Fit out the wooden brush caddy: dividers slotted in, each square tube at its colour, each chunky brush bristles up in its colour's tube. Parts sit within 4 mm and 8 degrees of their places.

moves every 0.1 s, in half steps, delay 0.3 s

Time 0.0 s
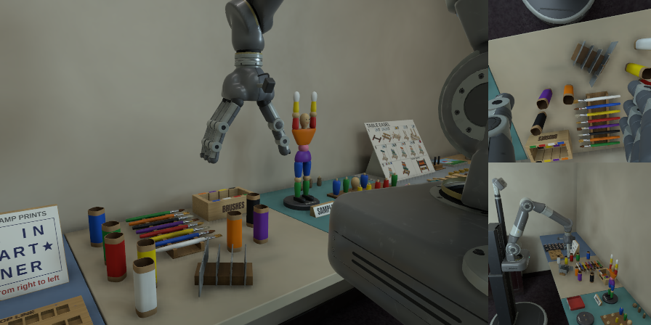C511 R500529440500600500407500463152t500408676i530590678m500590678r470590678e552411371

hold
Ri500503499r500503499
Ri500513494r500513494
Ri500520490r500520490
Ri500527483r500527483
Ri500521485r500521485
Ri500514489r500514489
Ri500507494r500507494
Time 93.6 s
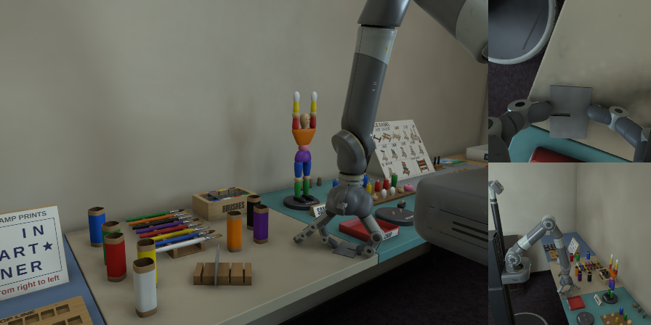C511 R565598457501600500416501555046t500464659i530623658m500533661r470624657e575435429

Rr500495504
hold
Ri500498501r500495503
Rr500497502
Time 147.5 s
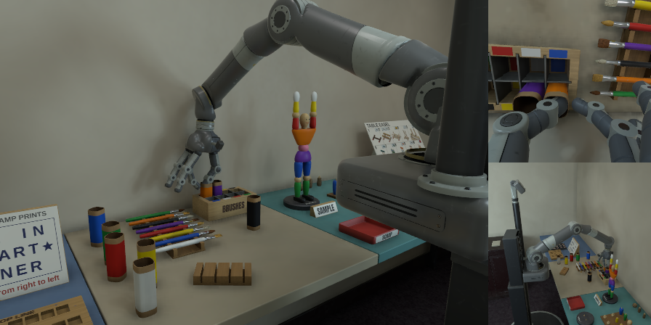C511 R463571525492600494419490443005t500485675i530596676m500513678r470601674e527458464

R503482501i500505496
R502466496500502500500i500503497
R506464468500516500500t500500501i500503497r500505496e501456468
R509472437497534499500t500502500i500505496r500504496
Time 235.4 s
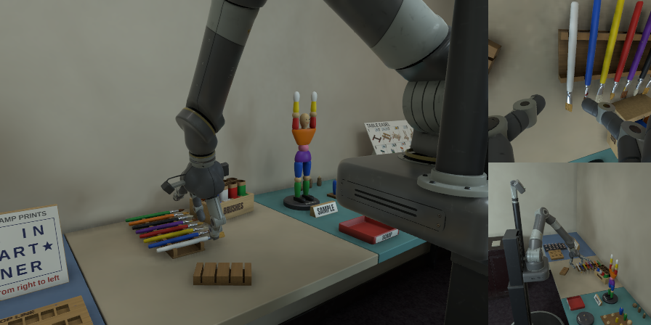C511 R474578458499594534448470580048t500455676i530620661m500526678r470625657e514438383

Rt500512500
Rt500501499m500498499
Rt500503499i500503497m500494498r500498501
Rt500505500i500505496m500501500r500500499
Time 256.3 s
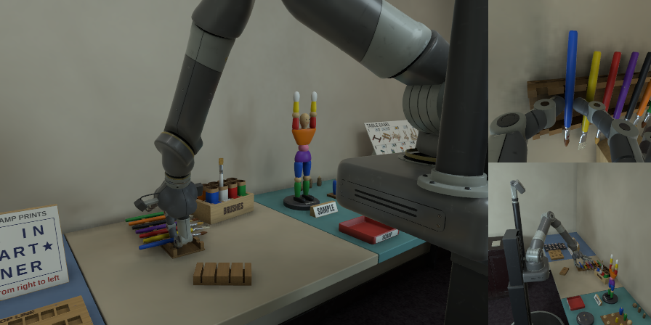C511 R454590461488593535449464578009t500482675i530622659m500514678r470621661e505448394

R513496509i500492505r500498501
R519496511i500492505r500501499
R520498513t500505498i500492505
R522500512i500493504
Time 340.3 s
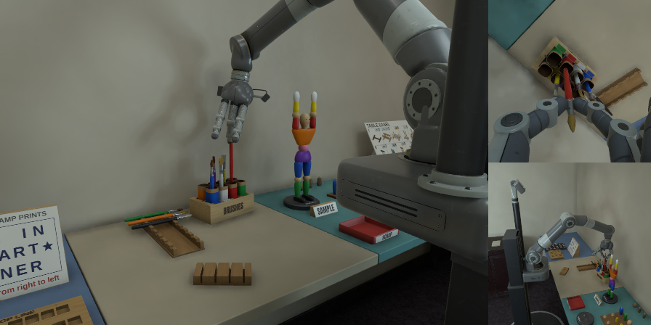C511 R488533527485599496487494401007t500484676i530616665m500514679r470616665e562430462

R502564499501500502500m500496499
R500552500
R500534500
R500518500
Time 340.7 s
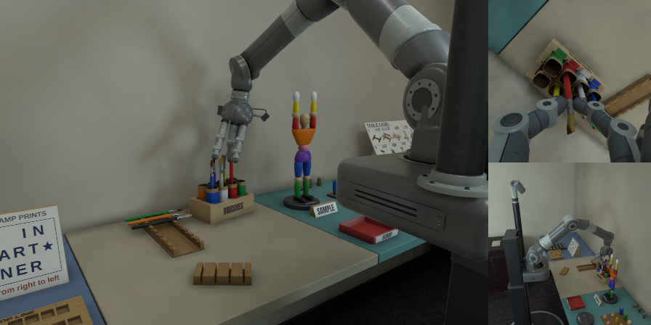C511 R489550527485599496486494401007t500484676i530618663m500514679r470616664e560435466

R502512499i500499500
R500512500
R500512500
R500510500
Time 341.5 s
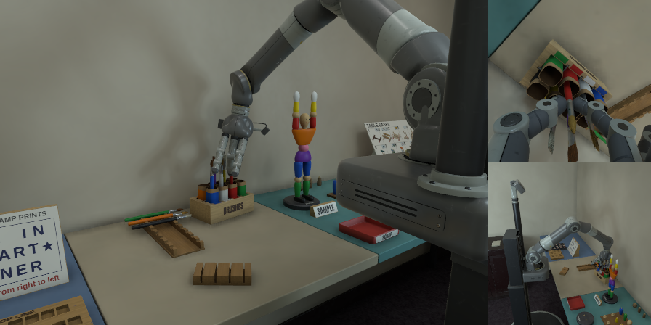C511 R489559527485599496486494401007t500484676i530619661m500514679r470619662e559440470

R500494500
R500488500
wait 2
R500500500
hold
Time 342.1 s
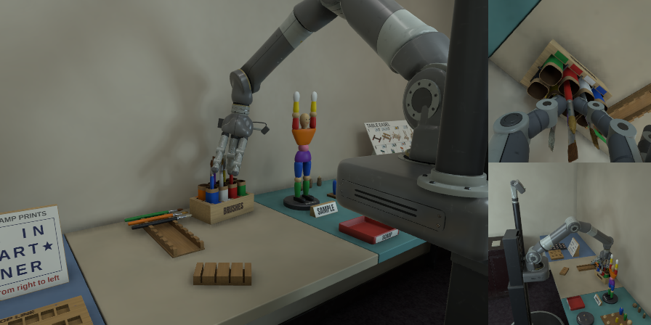C511 R488558528485599496486494401007t500484676i530619661m500514679r470619662e559439469

hold
R500500500497500499500
R501500502494500499500
R499502503493498500500
R499504503494498502500
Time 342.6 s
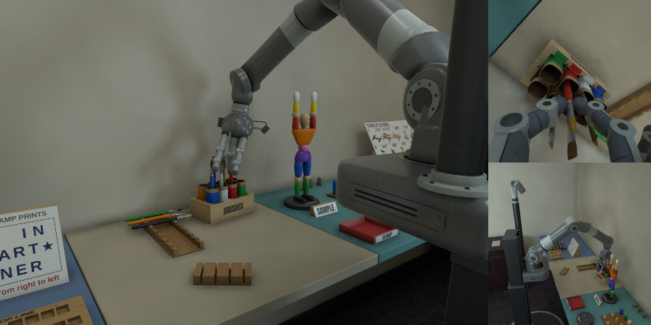C511 R488557527485599496486494401007t500484676i530619661m500514679r470619662e559439469

R501508502
R500508500
hold
R500502500
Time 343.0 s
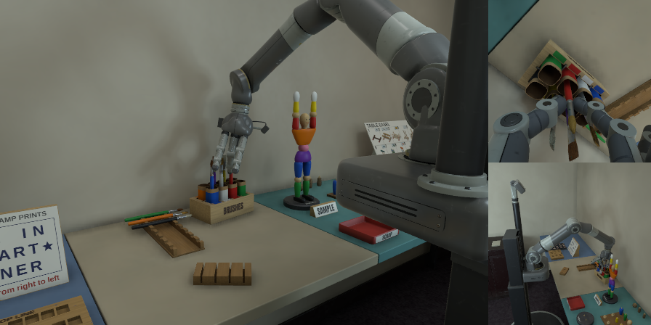C511 R488558528485599492487490401007t500484676i530619661m500514679r470619662e559442472

hold
hold
Rt500501500m500497499
Rm500499500r500501499
Rt500499500m500501500r500501500
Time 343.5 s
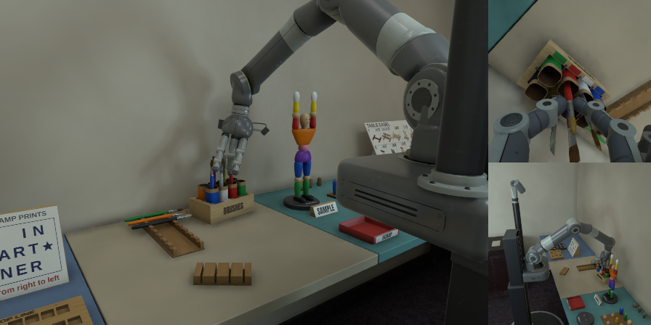C511 R488559528485598492487490401008t500483676i530619661m500514679r470619662e559442472

Rt500498500m500502500
Rt500496500m500503500
Rt500495500m500504500r500501500
Rt500493499i500503498m500508499r500503498
Ri500504497m500506499r500504497
Ri500504497
Rt500499500m500501500r500503497
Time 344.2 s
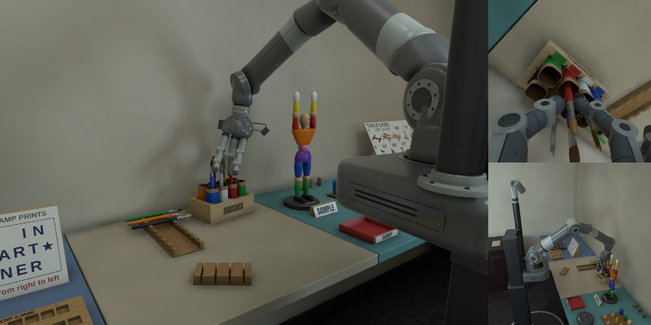C511 R488559528485598492487490401014t500480676i530619661m500517679r470620661e559442472

hold
Rr500503497
R500496500r500504496
R500480500
R500462500r500505496
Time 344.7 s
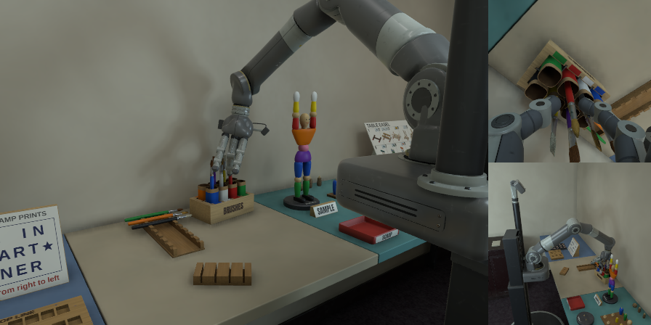C511 R488559528485598492487490401025t500475676i530624657m500523679r470621660e559442472

R500450500
R502448499r500503497
R500450500
R499456498
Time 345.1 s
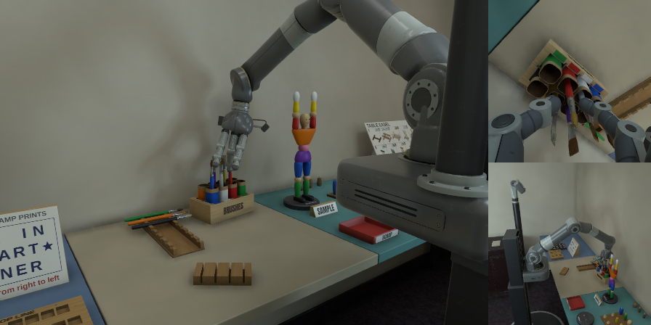C511 R488556528485598492487490401024t500475676i530624657m500523679r470621660e560440471

R499474498
R500492500
hold
hold
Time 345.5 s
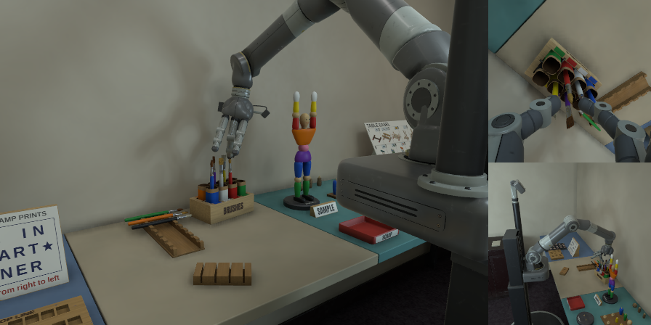C511 R488544528484598492487490401024t500475676i530624657m500523679r470625657e561436467

R495482496499512498500t500503500m500496499
R488464489498524497500t500501500i500499501m500497499r500498502
R472460475496538498500t500503500i500501500m500497500r500500501
R458466465493548497500t500501500i500499501m500498500r500498502
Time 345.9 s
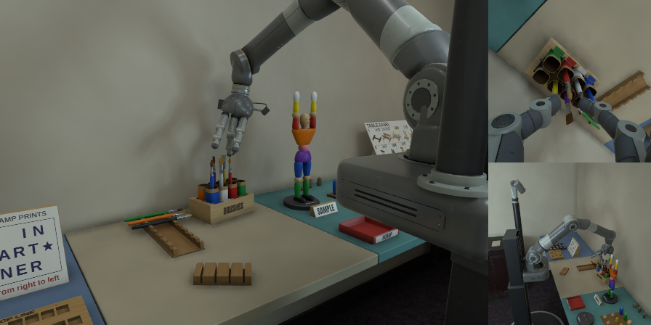C511 R488543528485598492487490401024t500475676i530624657m500523679r470625656e561436467

R451480457492556495500t500502500i500500499m500499500r500500499
R448494455493562497500i500499501m500498500r500499500
R448506452492564498500i500504497m500499500r500503497
R453514456492564498500r500503497
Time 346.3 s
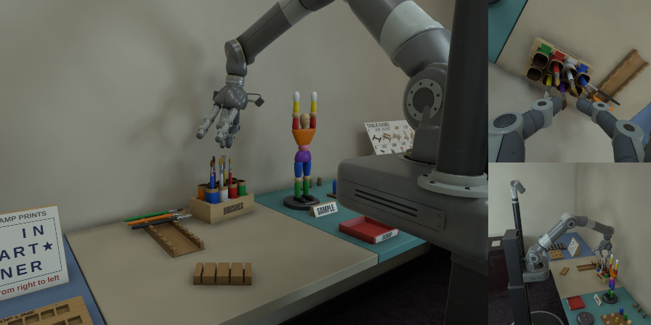C511 R483535523484598493460487409019t500478676i530625657m500520678r470624657e558432462

R456524461493564500500i500502498m500501500r500503497
R458530465492564503500i500501499r500503497
R462536467493564504500i500501499r500503497
R466540469493564504500r500503497e468500476
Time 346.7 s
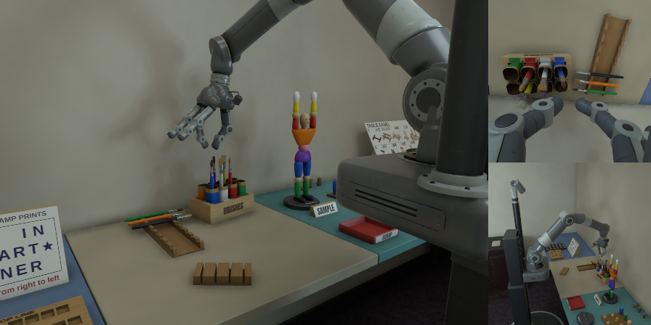C511 R473535514484599494426484435016t500479676i530623658m500518678r470620661e550430455

R472544471493564504500r500503497e467502474
R474548474494562506500r500503497
R476554477495562508500
R480558480495564508500r500505496
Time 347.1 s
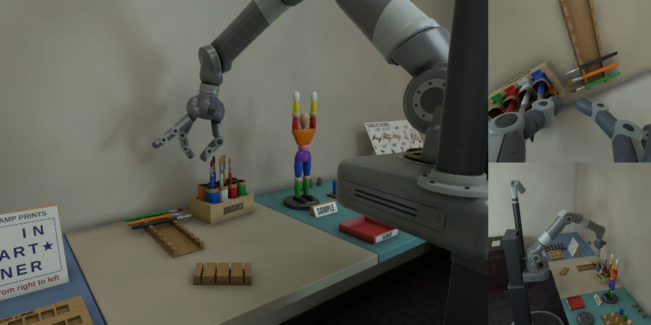C511 R464543506480598498404480479017t500479676i530623659m500519678r470618663e543430450

R484564482497564507500
R486568485498564508500r500506495
R488572489498562508500r500505496
R494574490500558507500r500504496
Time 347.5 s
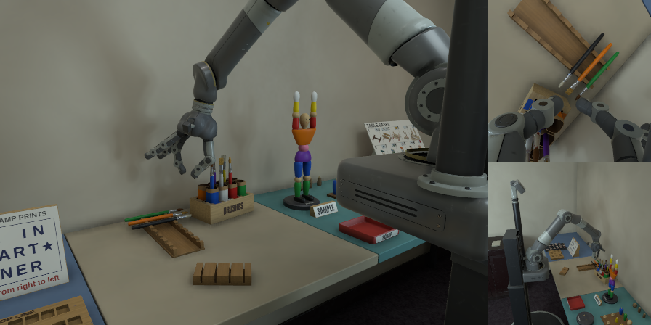C511 R457556500476597505409476534017t500479676i530623659m500519678r470616664e536432445

R496566493502546506500
R498548497502530506500
R502526499502514503500
R503508501
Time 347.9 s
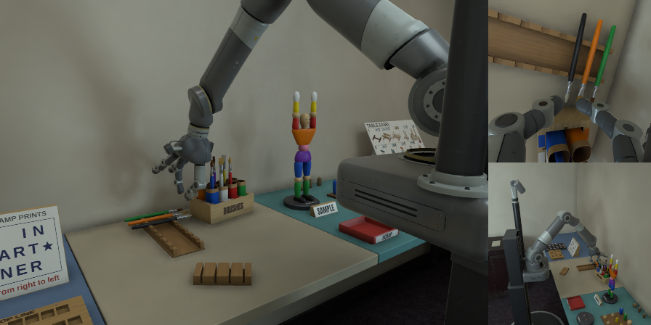C511 R454572498475596515437473572017t500479676i530623659m500519678r470622659e525437440

R502500499500500500500
hold
R498502501
R491516508500496500500
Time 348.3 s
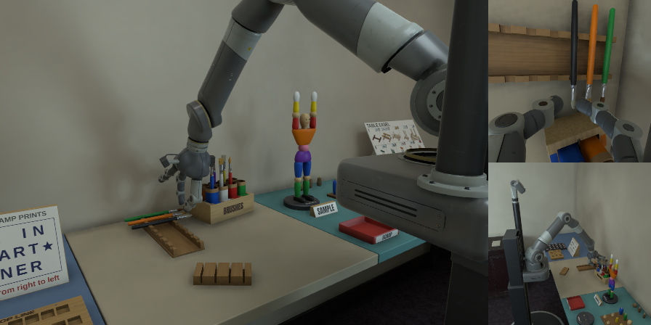C511 R454578498475595519448470580017t500479676i530623659m500519678r470624657e521441438

R485530517499492498500
R483540518500494500500
R484542512500496500500
R488536508
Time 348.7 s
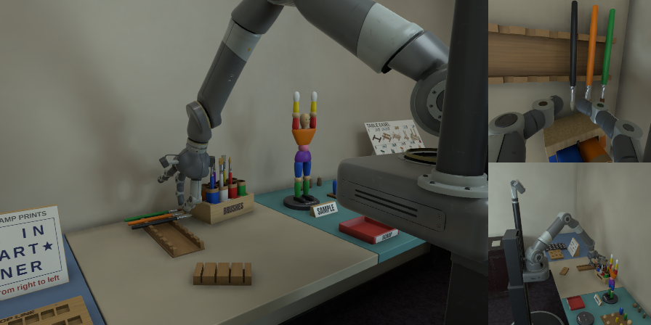C511 R453580498475595519447471580017t500479676i530623659m500519678r470624657e520442439

R493528507
R498514504
R500504500
hold
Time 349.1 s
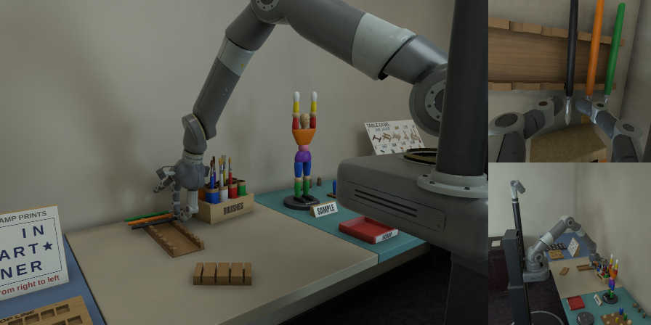C511 R450589501476595517444472578017t500479676i530623659m500519678r470624657e517450444

hold
Rt500504500m500496500
Rm500495500
Rt500505500m500495500
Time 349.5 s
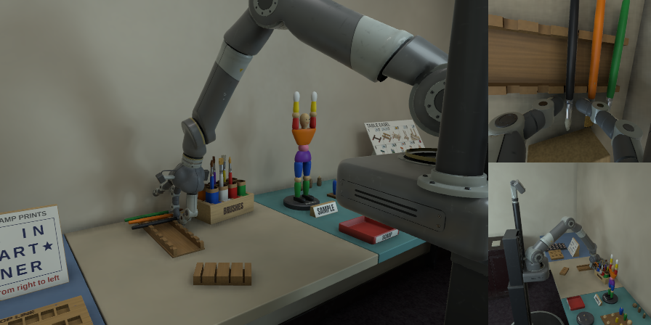C511 R450591502475595517445471578017t500479676i530623659m500519678r470624657e516452445

Rt500505500m500495500
Rt500499500m500495500
Rt500501499i500501499m500498499
Ri500499500r500497503
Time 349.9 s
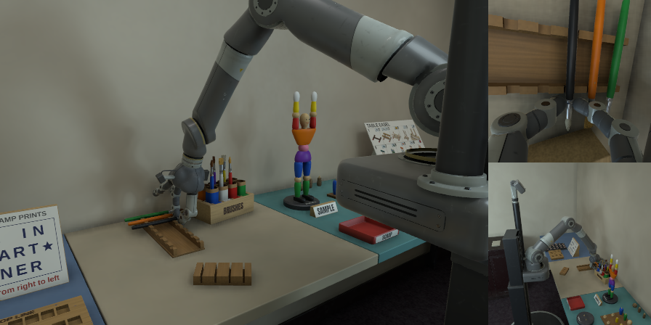C511 R450591502475595518445471578009t500483676i530623659m500515678r470624657e516452445

Rt500504499i500499501m500498499r500495504
R500496500r500495504
R498480501496500500500t500503500i500501499r500496503
R497462499490498499500
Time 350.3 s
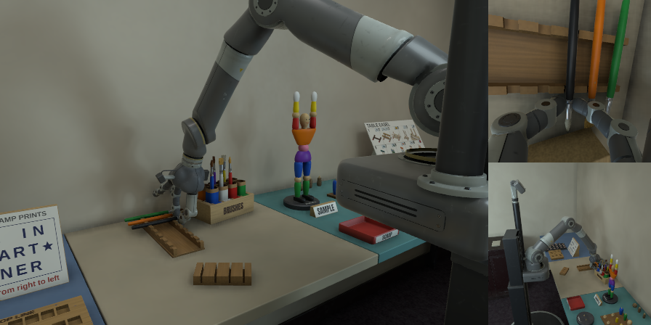C511 R450591502475595518445471578008t500483676i530622660m500514678r470624657e516452445

R493446497483498499500
R484434494481498500500i500499501m500496499r500499501
R479430490480498499500i500498502
R474434486478498500500i500499501
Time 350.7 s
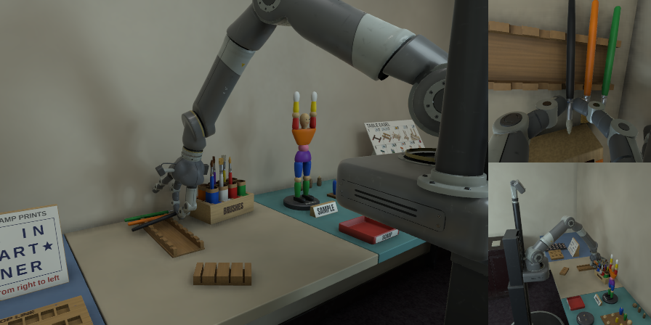C511 R449585501475596512444475579007t500484676i530620661m500514678r470618662e518450446

R475444487480498499500i500500499
R478456488485498498500
R486476493
R495494496496500500500
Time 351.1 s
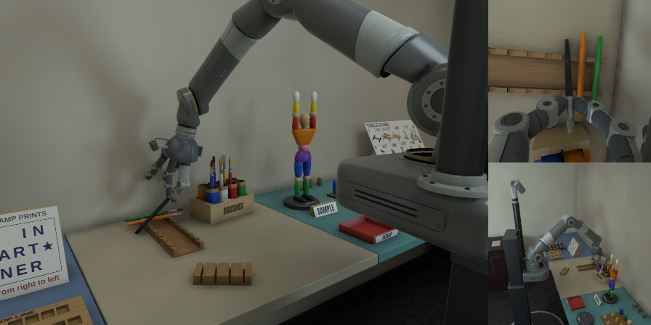C511 R444570499476597498443488581007t500484676i530619662m500514679r470618663e522446448

hold
R501500502
Rm500495498r500499501
Rt500503499i500504497r500497502
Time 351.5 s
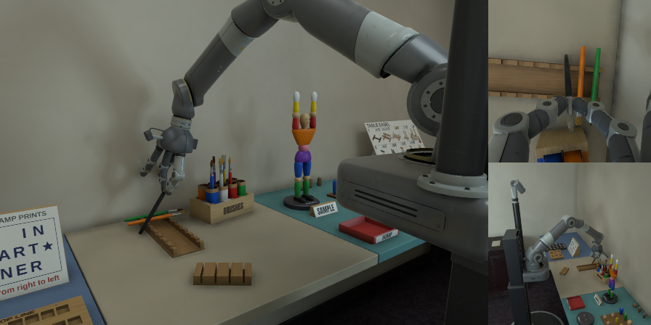C511 R442566497476597492442493581007t500484676i530615665m500514679r470618663e523447449

R499500498502500499500t500504499i500503497m500494498r500495504
R490492492506500491500i500502498r500495504
R478484483513500482500r500495503
R464478473520500475500i500495504r500497502
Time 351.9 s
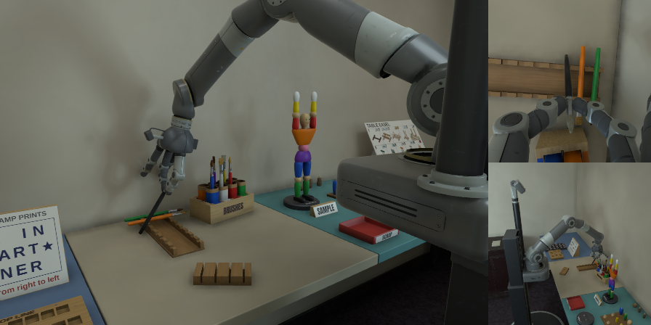C511 R442566497476597492442493581006t500484676i530616665m500513678r470616664e523447449

R461478468524500470500
R458478468526500469500
R455478467526500469500i500499500r500499501
R458466468526500469500
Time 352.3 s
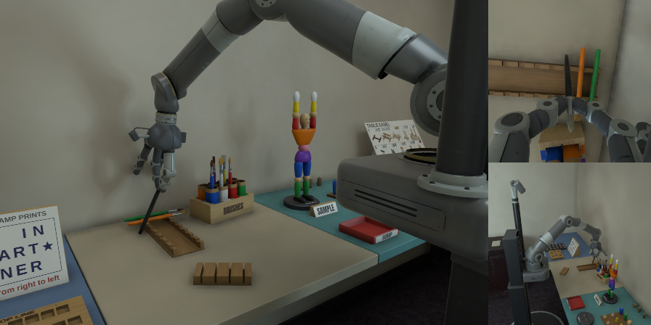C511 R437562493490599502441492581006t500484676i530615665m500513678r470611668e516448441

R463448469522502472500i500500499
R486422471513518480500i500498501
R514402477506538491500
R537392483502552496500
